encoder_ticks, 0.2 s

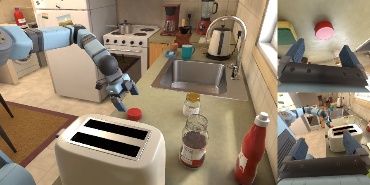R joints 42 36 -22 129 -73 56 -19, 432 -114 370, 0 100 -7, 100 0 -3, 94. L joints 47 83 -58 127 -123 76 34, 472 473 91, 36 18 -92, 18 95 25, 93. Torso joints 327. Camera 759 -168 508, -31 82 -48, 94 34 -2
2531,2456,1795,3521,1221,2688,1828,94,2578,2993,1389,3493,647,2917,2434,93,327

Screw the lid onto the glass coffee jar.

2531,2456,1795,3521,1220,2688,1828,94,2574,2996,1388,3499,646,2915,2449,93,327
